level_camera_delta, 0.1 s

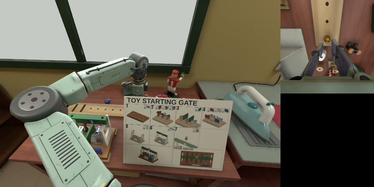R -8 446 471, 0 100 0, 7 0 100, 24. Base. Camera 528, 0 62 78, 100 0 0

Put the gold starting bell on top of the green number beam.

R500509500500500500500 B500500500
